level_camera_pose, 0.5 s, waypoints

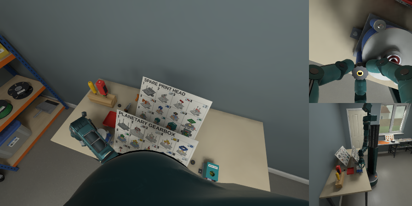R -375 767 283, -1 100 0, 89 1 -45, 23, tips 0 -20 153, 16 9 152, -18 10 152. Base. Camera 861, 0 82 57, 100 0 0
R406692321499600500589501455023t500500500i500500500m500500500 B500500500

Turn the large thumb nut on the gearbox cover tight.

R406692321500600500593500538030t500497500i504503500m498502500
